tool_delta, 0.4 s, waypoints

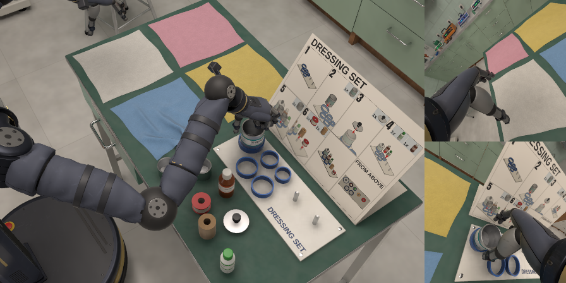R 111 983 753, 0 100 0, 95 0 31, 84, tips 15 -3 124, 24 96 125, 6 96 125, -10 40 66, -21 39 59. L -326 917 1093, 0 100 0, -79 0 -61, 96, tips 15 12 123, 21 -106 124, 4 -106 125, -13 -107 122, -28 -104 102. Base. Camera 1895, 0 82 58, 100 0 0

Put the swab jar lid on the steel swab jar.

R501500479500500501501t500500500i500500500m500500500l500500500 L500500500 B500500500
